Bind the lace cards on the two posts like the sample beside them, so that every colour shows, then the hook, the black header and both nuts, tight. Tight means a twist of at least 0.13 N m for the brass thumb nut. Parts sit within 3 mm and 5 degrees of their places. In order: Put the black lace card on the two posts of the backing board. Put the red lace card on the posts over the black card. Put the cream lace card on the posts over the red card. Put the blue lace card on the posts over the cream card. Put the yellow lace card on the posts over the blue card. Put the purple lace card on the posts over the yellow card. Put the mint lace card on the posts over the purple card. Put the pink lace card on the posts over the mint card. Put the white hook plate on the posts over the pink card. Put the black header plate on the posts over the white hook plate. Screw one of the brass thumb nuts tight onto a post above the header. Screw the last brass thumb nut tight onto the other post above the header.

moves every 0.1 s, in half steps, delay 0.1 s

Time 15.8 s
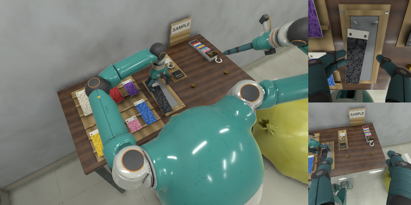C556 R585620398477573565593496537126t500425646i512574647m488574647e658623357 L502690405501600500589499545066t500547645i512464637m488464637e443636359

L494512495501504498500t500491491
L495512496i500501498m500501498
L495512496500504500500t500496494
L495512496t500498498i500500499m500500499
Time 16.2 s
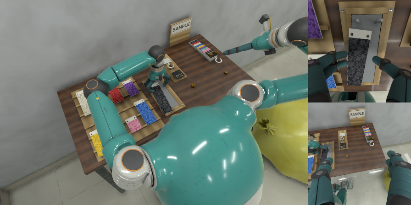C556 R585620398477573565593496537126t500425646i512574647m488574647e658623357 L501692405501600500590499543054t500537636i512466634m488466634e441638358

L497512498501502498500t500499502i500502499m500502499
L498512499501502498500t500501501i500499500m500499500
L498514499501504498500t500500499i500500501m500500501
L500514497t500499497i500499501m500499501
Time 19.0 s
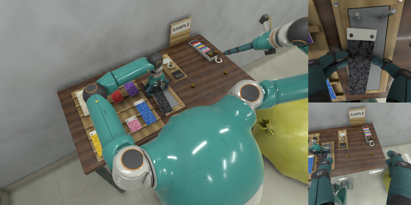C556 R585620398477573565593496537126t500425646i512574647m488574647e658623357 L500699404503600502592496538053t500535633i512466634m488466634e439643357

hold
Lt500495497i500505496m500505496
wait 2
Lt500500501i500499501m500499501
L500504500t500498501i500500501m500500501
L500506500i500501501m500501501
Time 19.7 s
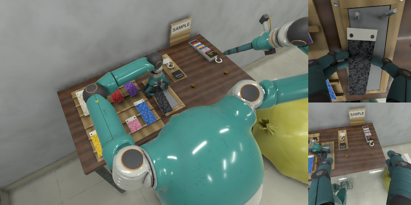C556 R586620398477573565593496537126t500425646i512574647m488574647e658623357 L500700404503600502592497538049t500534631i512468632m488468632e439643357

L500508500t500496499i500502499m500502499
hold
hold
L498506499
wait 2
L500494500
L500490500
L500484500t500497498i500503499
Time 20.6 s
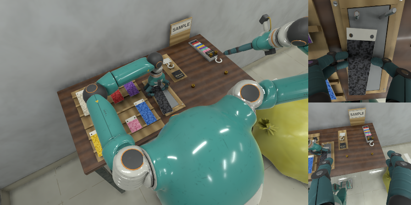C556 R585620398477573565593496537126t500425646i512574647m488574647e658623357 L500699404503600501592497538048t500533631i512468631m488468631e439642357

L498480499t500496498m500503499
L500474500500498500500m500504499
L500464503499496502500
L504448505499492502500
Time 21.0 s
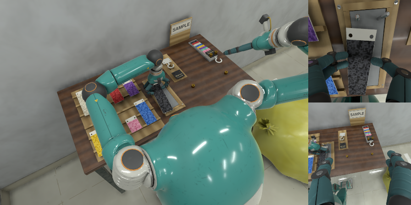C556 R585620398477573565593496537126t500425646i512574647m488574647e658623357 L500694404503600501592497539048t500533631i512468631m488468631e440639358

L510442507498490503500
L518468516498490503500
L522500521498490503500
L514518515498492503500
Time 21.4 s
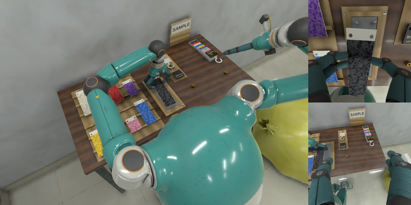C556 R586620398477573565593496537126t500425646i512574647m488574647e658623357 L503686406501600500589499546048t500533631i512468631m488468631e445634360

L505518506498494503500
hold
hold
hold
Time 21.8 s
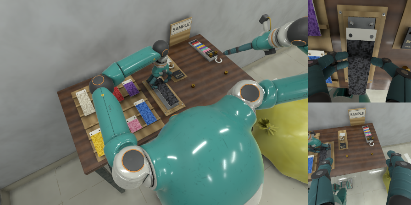C556 R585620398477573565593496537126t500425646i512574647m488574647e658623357 L504688408499600499587502549048t500533631i512468631m488468631e447635361

L493500512
L486500522500498500500
L486500522500496500500
L490502517
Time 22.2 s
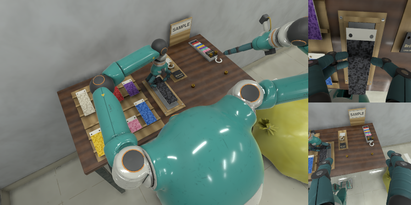C556 R585620398477573565593496537126t500425646i512574647m488574647e658623357 L502688411499600498586502550048t500533631i512468631m488468631e448635362

L494504511
L499508504
L502512501
L501514498
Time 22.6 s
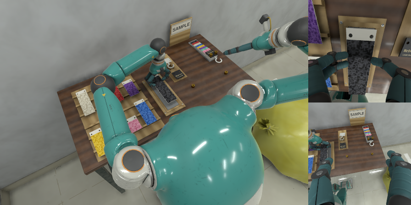C556 R585620398477573565593496537126t500425646i512574647m488574647e658623357 L501690413499600499586502550048t500533631i512468631m488468631e448636362

L501516498
L500518500
L500512500
hold
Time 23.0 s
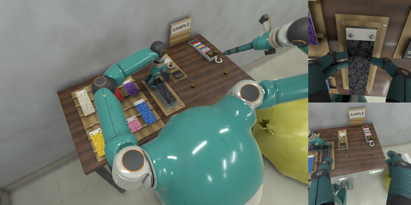C556 R585620398477573565593496537126t500425646i512574647m488574647e658623357 L501693413499600499586502550048t500533631i512468631m488468631e448638362

hold
L500514500t500497499i500502500m500503500
L500526500t500499500i500501500m500501500
L500522500t500501501i500499501m500499501
L500512500t500502503i500498503m500498503
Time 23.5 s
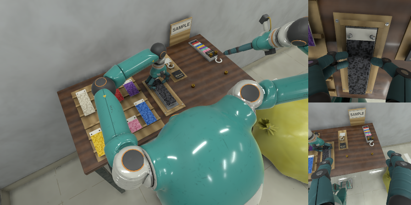C556 R585620398477573565593496537126t500425646i512574647m488574647e658623357 L501697413499600499586502550048t500533631i512468631m488468631e448640362

L500504500t500503504i500495506m500495506
L500498500
L500484500t500502502
L500470500
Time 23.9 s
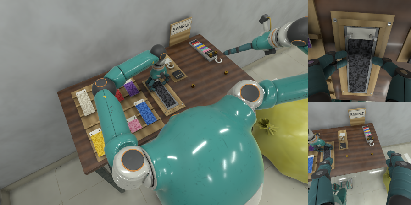C556 R585620398477573565593496537126t500425646i512574647m488574647e658623357 L501697413499600499586502550056t500536635i512463637m488463637e448639362

L500452500
L500446500
L500462500t500501501
hold
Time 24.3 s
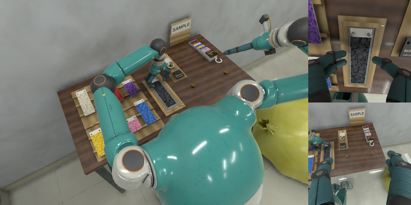C556 R585620398477573565593496537126t500425646i512574647m488574647e658623357 L501687413499600499586502550057t500537636i512463637m488463637e448634362

hold
hold
Lt500502501i500498501m500498501
Lt500511506i500491506m500491506
Lt500524510i500477510m500477510
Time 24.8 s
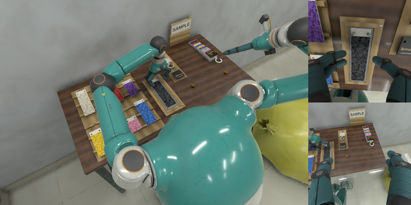C556 R585620398477573565593496537126t500425646i512574647m488574647e658623357 L501687413499600499586502550060t500539637i512462638m488462638e448634362

Lt500531507i500471508m500471508
Lt500525502i500475503m500475503
hold
Li500494499m500494499
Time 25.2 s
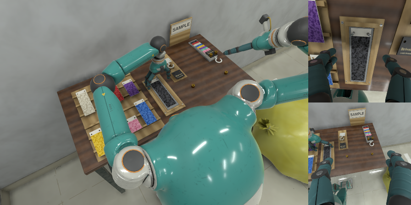C556 R585620398477573565593496537126t500425646i512574647m488574647e658623357 L501687413499600499586502550125t500572646i512430647m488430647e448634362

Lt500502500i500498500
hold
L500492500t500488501i500509500m500508500
L500480500t500487500i500512500m500512500
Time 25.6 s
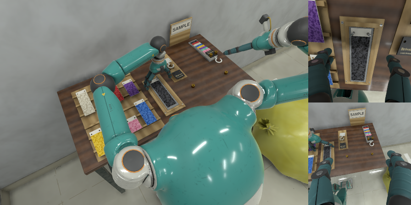C556 R585620398477573565593496537126t500425646i512574647m488574647e658623357 L501687412499600499586502550126t500575645i512426647m488427647e448634362

L494462501t500489500i500511500m500512500
L483446500t500493499i500511499m500511499
L454450501501502498500t500494500i500511500m500511500
L419472502t500494500i500511500m500512500
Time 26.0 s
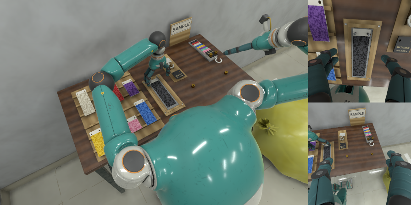C556 R586620398477573565593496537126t500425646i512574647m488574647e658623357 L499677413499600499586502550100t500560646i512443647m488443647e446629360

L394492502t500494500i500512500m500512500
L386500503t500493500i500512500m500512500
L388500504t500492500i500505500m500505500
L389500503502502501500t500492500i500505500m500505500
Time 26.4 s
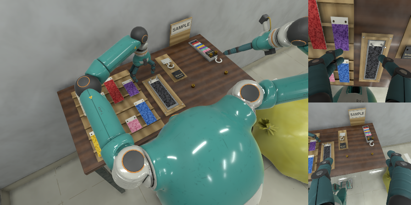C556 R585620398477573565593496538126t500425646i512574647m488574647e658623357 L476675414499600499587501550079t500552646i512456647m488457647e433629353

L389500503t500491500
L389500503t500502500i500502500m500502500
L388502504t500499500i500505500m500505500
L388504504t500497500i500501500m500501500
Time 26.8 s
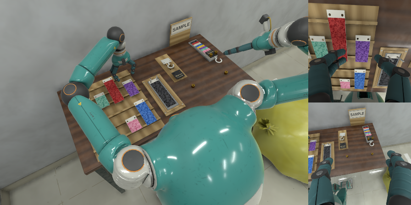C556 R585620398477573565593496538126t500425646i512574647m488574647e658623357 L452675415499600500587501549070t500547646i512459647m488460647e425629346

L409522502500502500500t500496500
L442552502t500496500m500498500
L469566502i500502500m500501500
L489556502i500499500m500499500
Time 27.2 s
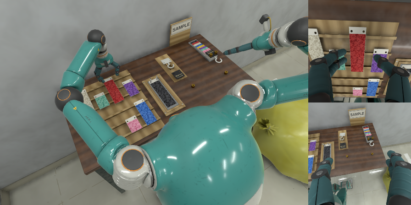C556 R585620398477573565593496537126t500425646i512574647m488574647e658623357 L435683416499600499588501548065t500543646i512460647m488461647e421634343

L498536499i500499500
L501516498i500499500
hold
L502500501
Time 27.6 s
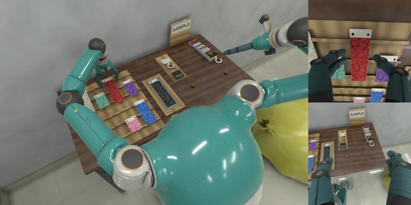C556 R585620398477573565593496537126t500425646i512574647m488574647e658623357 L434689416499600499588501548064t500542646i512460647m488460647e421636343

hold
L500506500
L501516498
L500526497500498500500
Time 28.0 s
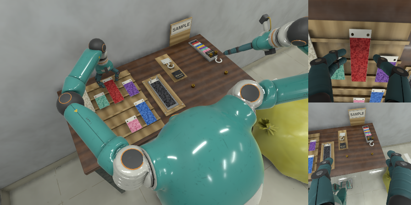C556 R585620398477573565593496537126t500425646i512574647m488574647e658623357 L434691416499600499588501548064t500542646i512460647m488460647e421637343

L498532499500496500500
L498528499
L500520500
L500510500
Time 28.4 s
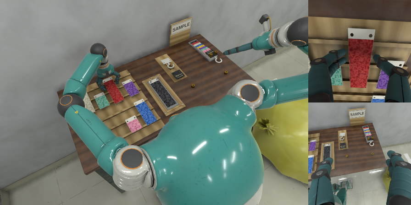C556 R585620398477573565593496537126t500425646i512574647m488574647e658623357 L434697416499600499587501550064t500542646i512460647m488460647e421640342

L500504500
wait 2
Lt500492500i500505500m500505500
Lt500489500
L502498501t500495499i500505500m500505500
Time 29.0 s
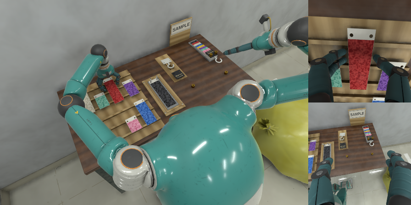C556 R585620398477573565593496537126t500425646i512574647m488574647e658623357 L434697416499600499587501550059t500538646i512462647m488462647e421640342

Lt500495499i500505500m500505500
Lt500497499i500502500m500501500
Lt500493499i500503500m500503500
Lt500489498i500506499m500505499
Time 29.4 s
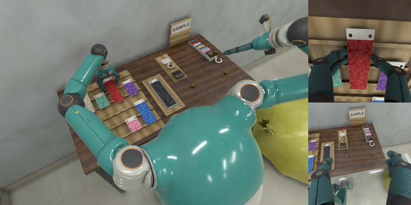C556 R585620398477573565593496537126t500425646i512574647m488574647e658623357 L434697416499600499587501550053t500535646i512464647m488465647e421640343

Lt500490498m500506499
L500494500i500507499m500507499
L500484500
L500468500
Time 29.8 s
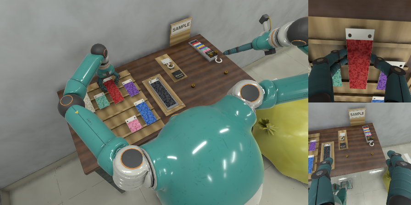C556 R585620398477573565593496537126t500425646i512574647m488574647e658623357 L434695416499600499587501550052t500533645i512464647m488464647e421640343

L501450498
L520440497
L551446495
L579464494
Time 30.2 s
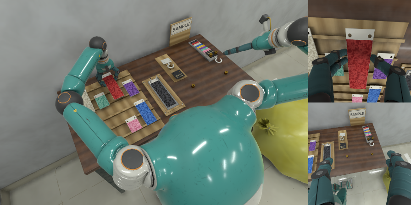C556 R585620398477573565593496537126t500425646i512574647m488574647e658623357 L439684415499600500587501550052t500533645i512464647m488464647e421634343

L595484493
L600496492
L600500492
L599500491500498500500
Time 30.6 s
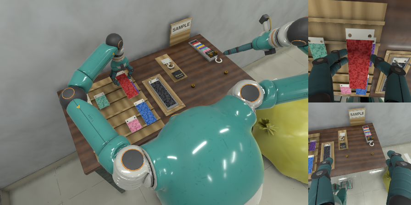C556 R585620398477573565593496537126t500425646i512574647m488574647e658623357 L460682413499600500587501550052t500533645i512464647m488464647e426633347

L602500490
L602500490
L600500492
L600500492
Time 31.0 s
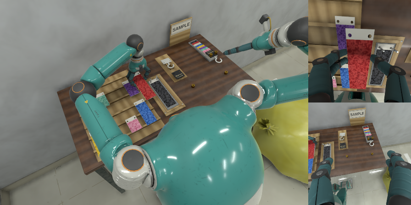C556 R585620398477573565593496537126t500425646i512574647m488574647e658623357 L482682410499600500586501550052t500533645i512464647m488464647e434633354

L600500492
L590504492
L572510493
L545516496
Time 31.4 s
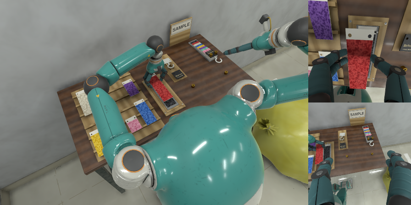C556 R586620398477573565593496537126t500425646i512574647m488574647e658623357 L502683408499600500586501550052t500533645i512464647m488464647e445633360

L518518499
L504516501
L500508500
hold
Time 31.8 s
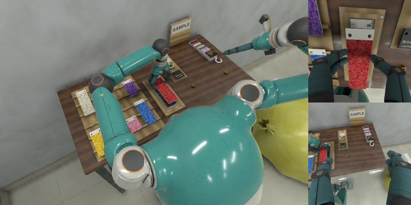C556 R585620398477573565593496537126t500425646i512574647m488574647e658623357 L504686408499600500586501550052t500533645i512464647m488464647e447635361

hold
hold
L493502512
L488502523499502502500
L488504523
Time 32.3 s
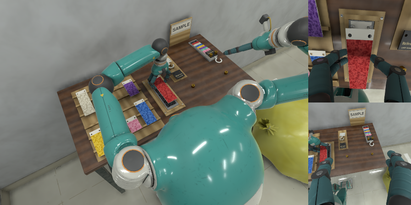C556 R585620398477573565593496537126t500425646i512574647m488574647e658623357 L503687410499600500587501550052t500533645i512464647m488464647e447635362

L491504518500502500500
L496506509
L498508503
L500512500
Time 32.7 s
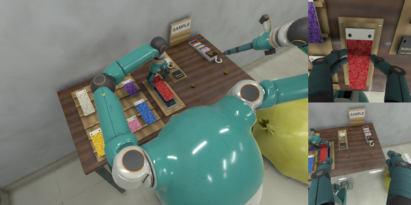C556 R585620398477573565593496537126t500425646i512574647m488574647e658623357 L502688413499600500587501549052t500533645i512464647m488464647e448635362

L500514500
L500516500
L500518500
L500512500
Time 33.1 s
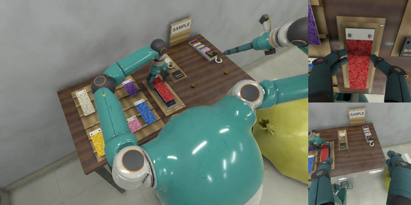C556 R585620398477573565593496537126t500425646i512574647m488574647e658623357 L502691413499600499587501549052t500533645i512464647m488464647e448637362

hold
hold
L500510500t500494499i500506499m500506499
L500520500t500498500i500502500m500502500
L501518498t500501500i500499500m500499500
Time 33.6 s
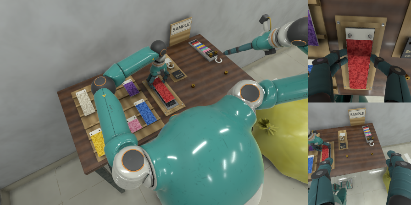C556 R586620398477573565593496537126t500425646i512574647m488574647e658623357 L502693413499600500587501549052t500533645i512464647m488464647e448639362

L500510500t500502500i500497500m500498500
Lt500503500i500496500m500496500
L500498500t500504500i500495500m500495500
L500486500t500505500i500498500m500497500
